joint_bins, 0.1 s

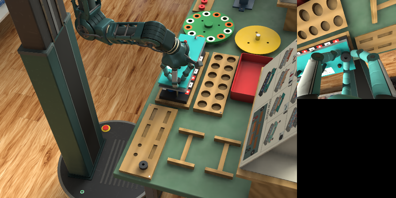R joints 20 -9 118 32 -85 129, 363 -43 118, 0 0 -100, -82 -57 0, 30, tips 0 -25 153, 19 11 152, -19 11 152. Torso joints 803. Base. Camera 563 -1014 1114, -21 64 -74, 97 22 -8

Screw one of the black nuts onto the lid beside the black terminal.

130 137 119 138 102 96 60 128 130 128 128 128 128 129 127 128 128 128 128 128
